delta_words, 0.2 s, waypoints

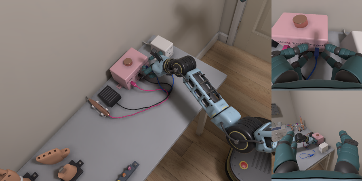R 253 552 695, -96 10 -25, -25 1 97, 112, tips 19 -66 131, 19 66 131, -19 66 131, -19 -66 131. L -81 842 591, -65 58 48, 60 0 80, 36, tips 19 26 111, 19 -26 111, -19 -20 131, -19 20 131. Base. Camera 1726, -14 86 48, 99 16 0

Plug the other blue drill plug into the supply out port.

R right 1 near 1 tipaway 0 L right 17 up 17 near 13 tipaway 0 close 1i500500500m500499499r500500499 B500500500
